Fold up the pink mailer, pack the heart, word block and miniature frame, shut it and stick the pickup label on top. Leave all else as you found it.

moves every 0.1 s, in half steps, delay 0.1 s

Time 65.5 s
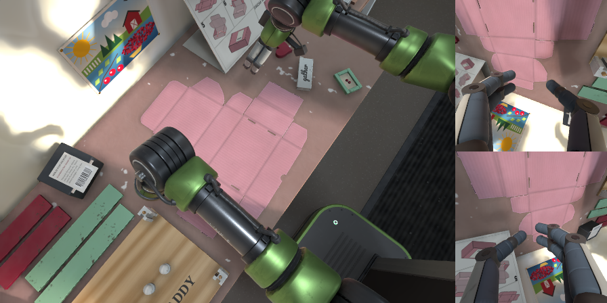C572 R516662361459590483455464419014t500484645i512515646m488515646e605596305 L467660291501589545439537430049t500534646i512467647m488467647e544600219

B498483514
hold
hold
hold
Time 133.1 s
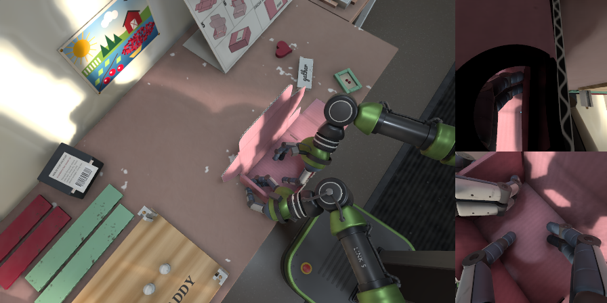C572 R537702301442581489479498598050t500467645i512533646m488533646e644638286 L514701285438565544439496421006t500504646i512480646m488481647e581638193

Rt500499501m500500502
Li500499500
Rt500499501
L499526497t500494497m500504499
Rm500500502 L502530501i500499500
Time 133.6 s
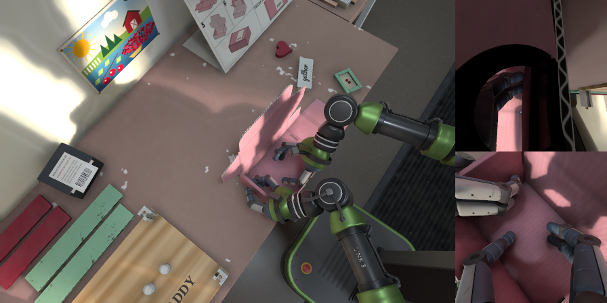C572 R537702301442581489479498598051t500465646i512533646m488533646e644638286 L514701285438565545439496421006t500504646i512480646m488481647e581638193

Rt500500499 Lt500495498
L502532501i500499500m500503499
Rt500500499 L502532501508498521500
Rm500500502
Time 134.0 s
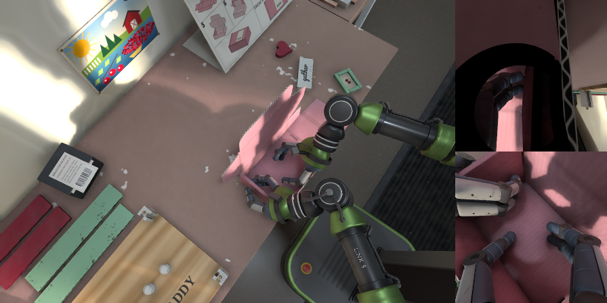C572 R537701301442581489479498598050t500467646i512533646m488533647e644638286 L514701285439564545439497421007t500505646i512479646m488482647e581638193

L501532498
Lt500494497i500499500
Rt500498500
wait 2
Rt500497500 L501536498t500491496i500502500m500504499
L502538496i500503500
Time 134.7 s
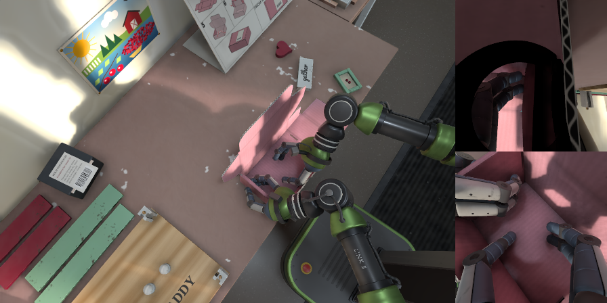C572 R537701301442581489479498598049t500467645i512533646m488533647e644638286 L514701285439564546439498421008t500506646i512478646m488482646e581638193

Rm500501502 Lt500490496m500505499
hold
R499502502500500500500 L499502502500500500500
L499502502m500505498
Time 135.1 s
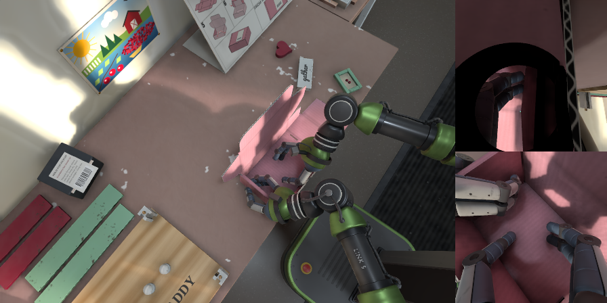C572 R537701301442581489479498598049t500466645i512533646m488532647e644638286 L514701285439564546440500420007t500505646i512481646m488482647e581638193

R500502500
Rm500503501 Lt500492496
Lm500506498
Rt500499501m500502500 Lm500507498
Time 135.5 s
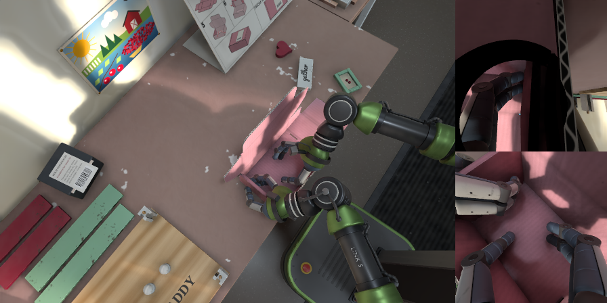C572 R537701301443581490480497598051t500465645i512533646m488533648e645639286 L513701286441567545439500421006t500504646i512481646m488481647e581638193

R503490499t500500501
R499470502
R490436502494504499500m500500499
R480408500489510500500t500501499m500499499
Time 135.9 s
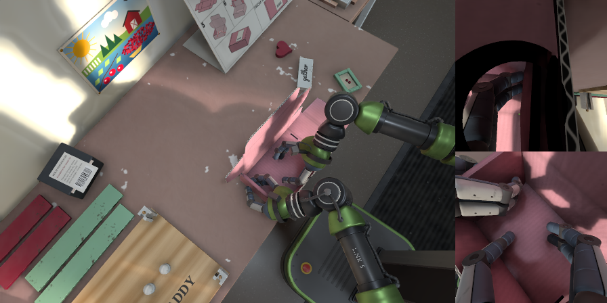C572 R537699301443581490479498598052t500464646i512533646m488534648e645638286 L514701286440565546439500421006t500504645i512481646m488481647e581638192

R467394490481516498500
R455396478477520497500
R439420454475524498500
R427450428474526495500
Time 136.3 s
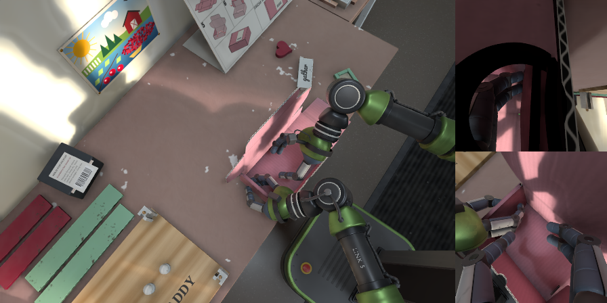C572 R532684300443581487487506599051t500465645i512533646m488533647e643638286 L514701286440565546439500421006t500504645i512481646m488481647e581638192

R415484404474528495500
R411512389474528495500
R429522403480522496500
R459518438487514499500
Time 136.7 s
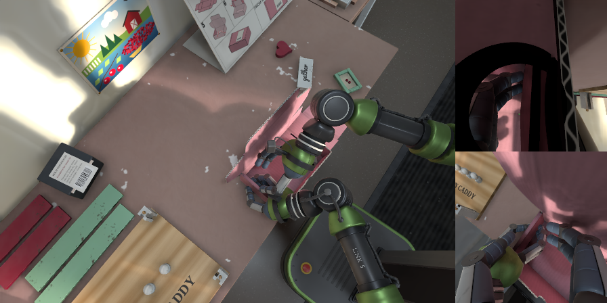C572 R519678287443581484502520598051t500465645i512533646m488533647e637638287 L514701286440565546439500421006t500504645i512481646m488481647e581638192

hold
R498506490
hold
R503504499500500500500
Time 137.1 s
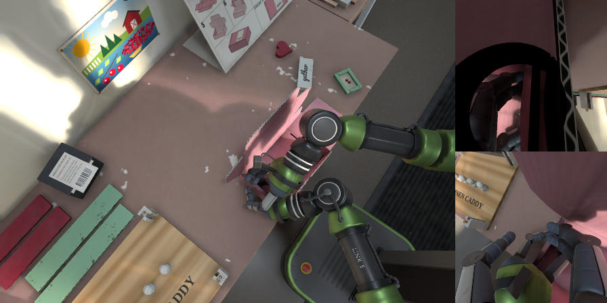C572 R513680280443580484508526596051t500465645i512533646m488533647e635637287 L514701286440565546439500421006t500504645i512480646m488481647e581638192

R503504499 Lt500494497i500501499
R504510502 L504504502
R504516502 L505506502
R504522502 L503512503
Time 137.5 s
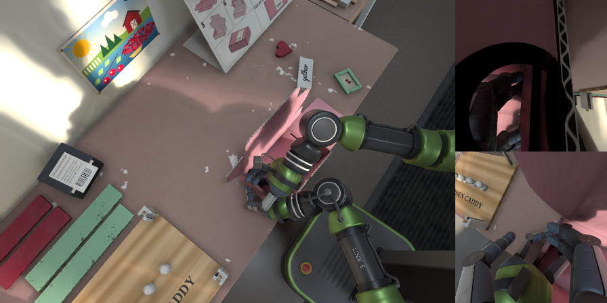C572 R514681280443580484508526596051t500465645i512533646m488533647e635637287 L514701286440565546439500421006t500504645i512481645m488481647e581638192

R503522499 L502516501t500495498
R503520499 L500516500
Li500499500
Rm500503501
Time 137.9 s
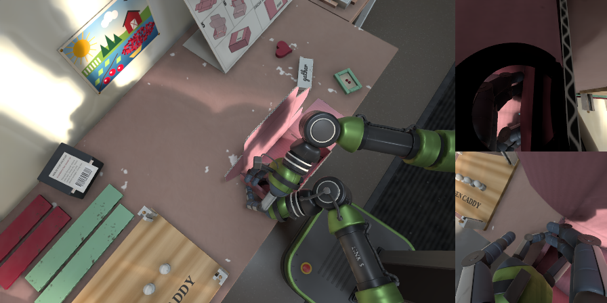C572 R513682280442580484508525596049t500465645i512533646m488531646e634637287 L514701286441567545439500421006t500504646i512481645m488481646e581638193

Lt500493497m500505499
Rm500504501
Rm500505502
Rm500506502
hold
R507518499m500507502 L502516501t500488494i500504499m500510497
R509522500m500508503 L502520501t500483491i500508498m500513496
R509524500 L502522501
R509524500m500509503 Li500507498m500514495
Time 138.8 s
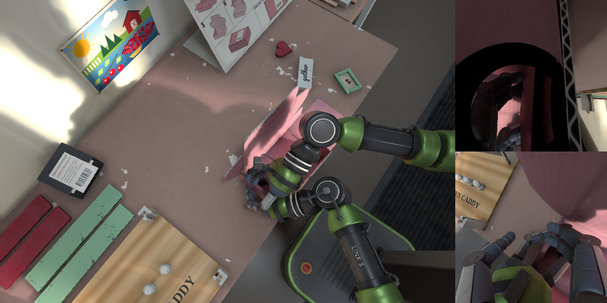C572 R513682280442580485508524597049t500465645i512533646m488530645e634637287 L514701286441567545439500421005t500504645i512482645m488481646e580638194

Rm500511503
Rm500512503
R508524497m500513503
Rm500514503
Rm500515503
Rm500516503
R511514496m500517504 L502516501t500479487i500510497m500517494
R519484495m500518504 L503506499t500474483i500514495m500521492
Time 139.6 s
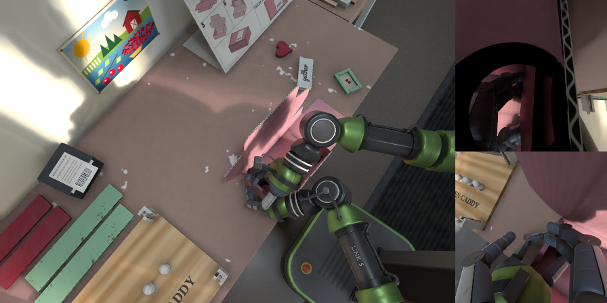C572 R513682281442580485508524597048t500465645i512533646m488529645e634637287 L514701286441567545439500421004t500504645i512483645m488482646e580638194

R531458503m500519503 L503498499t500473482i500515494m500522491
R545446522498500499500 L502496496t500474483
R552448545501498503500m500504499 L503496497506496507500
R563466565504494502500m500491498 L503498499506492507500
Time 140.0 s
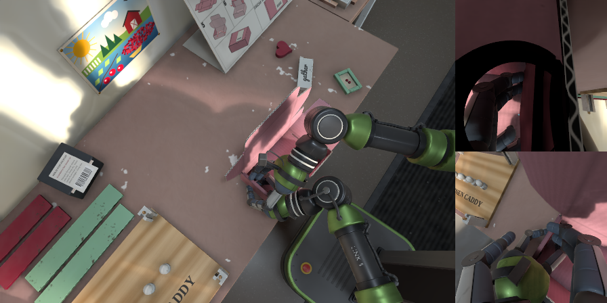C572 R517678282443580484508525596056t500465645i512533646m488545649e638638287 L514701286441567545439500421003t500503645i512483645m488481646e581638193

R571484581505494502500m500488498 L501500498504488506500
R576502595506492501500m500490498 L498502499503486503500
R581516603508492501500 L497504501501486503500
R586526608510490502500 L497512501
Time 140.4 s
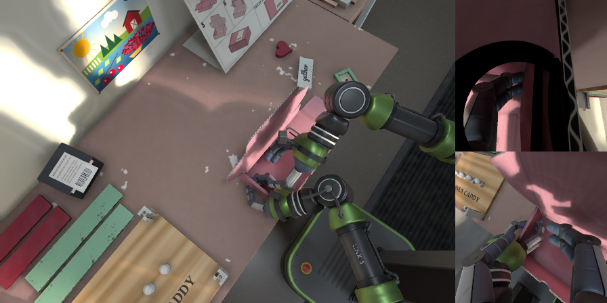C572 R528673294442580484505523597052t500465645i512533646m488536647e644638286 L514701286438565543443500418003t500502645i512483645m488481646e580638194

R590532609511490505500m500499500 L500518500
R590536609511488505500 L500516500
R585538609512488507500
R574538609512486507500
